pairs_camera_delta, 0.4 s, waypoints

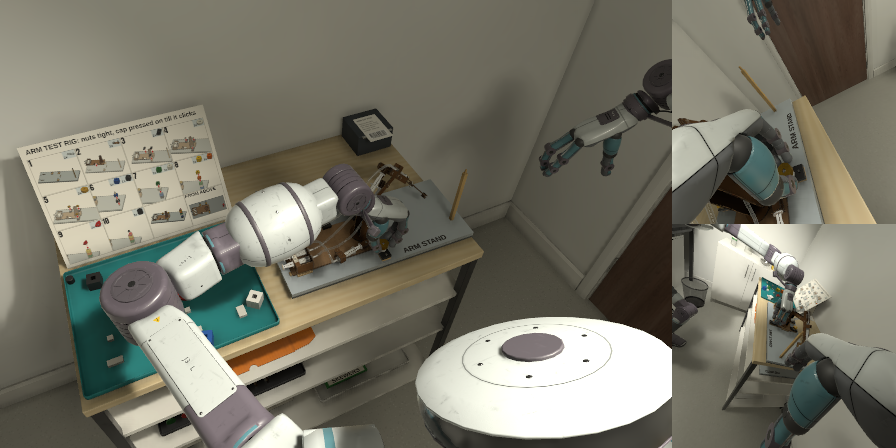R 576 -131 1208, -4 66 75, -100 -2 -4, 119, tips 21 -14 152, 30 130 154, 6 130 155. L 119 43 1244, -3 67 74, -82 41 -41, 22, tips 25 -34 153, 33 -75 153, 9 -78 154. Base. Camera 1015, 4 -67 -75

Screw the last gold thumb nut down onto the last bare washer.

R: position x=+0 y=+0 z=+1 thumb thumb_x=+0 thumb_y=+0 thumb_z=+0 index index_x=+0 index_y=+0 index_z=+0 middle middle_x=+0 middle_y=+0 middle_z=+0 | L: position x=-1 y=+1 z=+0 rotation rx=+1.7 ry=-23.1 rz=-25.8 grip=-1 thumb thumb_x=+0 thumb_y=-1 thumb_z=+0 index index_x=+0 index_y=-1 index_z=-1 middle middle_x=+0 middle_y=-1 middle_z=+0 | base forward=+0 left=+0 turn_left=+0.0
